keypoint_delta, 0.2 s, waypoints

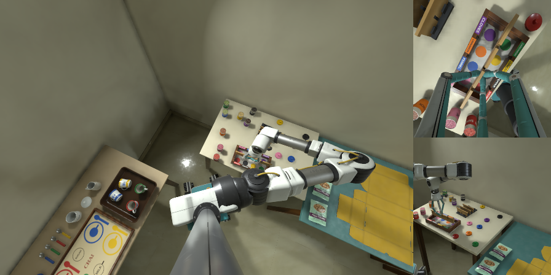R 300 1051 257, 8 100 1, -38 4 -93, 4, tips 0 -11 199, 5 5 198, -4 5 197. Base. Camera 1142, -1 93 36, 100 1 0

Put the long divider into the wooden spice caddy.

R499502497501500501504500509t500511496i491492495m507491496 B500500500
